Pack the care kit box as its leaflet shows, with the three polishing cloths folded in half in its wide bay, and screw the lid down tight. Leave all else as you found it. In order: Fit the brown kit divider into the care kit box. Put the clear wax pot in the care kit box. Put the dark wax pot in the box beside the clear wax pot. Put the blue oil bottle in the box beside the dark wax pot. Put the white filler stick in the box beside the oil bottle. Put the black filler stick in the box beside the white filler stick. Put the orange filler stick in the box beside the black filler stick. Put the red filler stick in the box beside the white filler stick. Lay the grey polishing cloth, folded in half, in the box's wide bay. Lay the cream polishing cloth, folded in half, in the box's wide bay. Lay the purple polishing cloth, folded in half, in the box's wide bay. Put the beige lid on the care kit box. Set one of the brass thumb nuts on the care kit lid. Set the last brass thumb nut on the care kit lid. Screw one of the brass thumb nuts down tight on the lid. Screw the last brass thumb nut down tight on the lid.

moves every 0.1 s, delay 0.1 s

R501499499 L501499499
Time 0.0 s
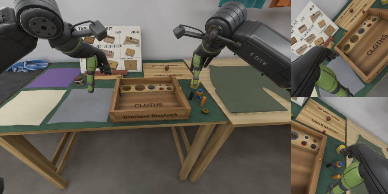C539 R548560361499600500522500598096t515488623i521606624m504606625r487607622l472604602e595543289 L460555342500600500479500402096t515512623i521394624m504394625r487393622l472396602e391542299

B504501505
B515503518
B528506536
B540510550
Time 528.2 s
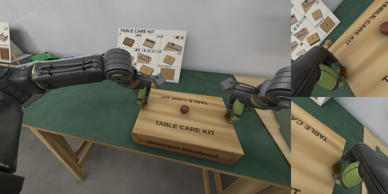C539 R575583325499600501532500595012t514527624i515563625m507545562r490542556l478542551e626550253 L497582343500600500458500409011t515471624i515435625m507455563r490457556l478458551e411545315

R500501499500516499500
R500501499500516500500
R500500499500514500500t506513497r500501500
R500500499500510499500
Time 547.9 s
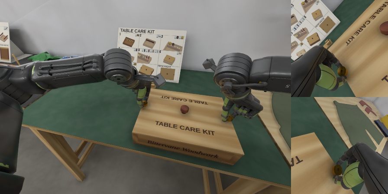C539 R574583325500600501597500524015t510524624i516564626m507545563r490543556l478542550e606522269 L497582343500600500458500409011t515471624i515435626m507455563r490457556l478458551e411545315

Rt504497500i500506500m500498507r500498506l501498505
Rt503501500i499503500m500498508r500499505l500498504
Rt502502500m500499508r500500503l501499506
Rm500500505r500500502
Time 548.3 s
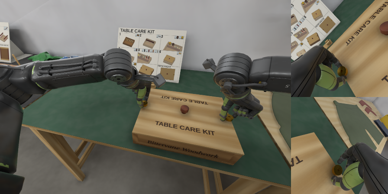C539 R574583325500600501597500523021t514521624i515570626m507543570r490541561l478540555e606522269 L497582343500600500458500409011t515471624i515435626m507455563r490457556l478458551e411545315

Rt501501500m500500502r500500502l501499504
Rm499501502r500500502l500500502
Rr500500502
Rr500500502l500500501
Rr500500502
R499499498
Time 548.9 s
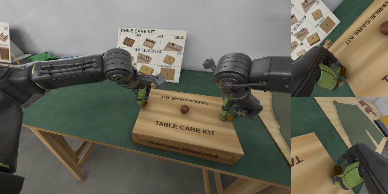C539 R574583325500600501597500523020t515522624i515570626m506544574r490541565l478539559e606522269 L497582343500600500458500409011t515471624i515435626m507455563r490457556l478458551e411545315

R499499496e498494498
R499499496e497491497
R499500497t500501500e498493497
R500499498e498496498
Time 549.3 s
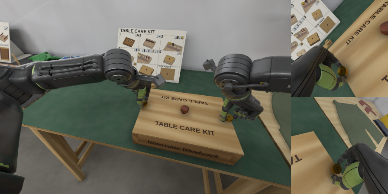C539 R574583324500600501597500523019t515523624i515570626m506544574r490541566l478539560e606520268 L497582343500600500458500409011t515471624i515435626m507455563r490457556l478458551e411545315

hold
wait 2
Rt500505500i500494500
hold
Ri500493500
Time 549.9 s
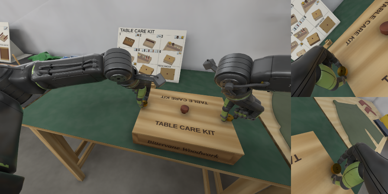C539 R577582327500600501597500524018t515524624i515570626m506544574r490541566l478539560e609518272 L500581346500600500459500409011t515471624i515435626m507455563r490457556l478458551e415544318

Rt500499500i501493500
Rt500506499i501493498
Rt501520494i503480493m500500498r500500498l501500498
R499500499t503533487i505469485m500500497r500500497
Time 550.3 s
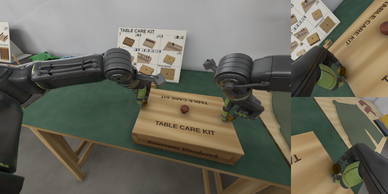C539 R578582327500600501597500524013t515526624i515564626m506544574r490541566l478539560e609518272 L500581346500600500459500409011t515471624i515435626m507455563r490457556l478458551e415544318

Rt504536485i506466483l501500497
Rt504535485i507466483m500500497r500500497
Ri506466483m500500497r500500497l501500497
Rm500500497
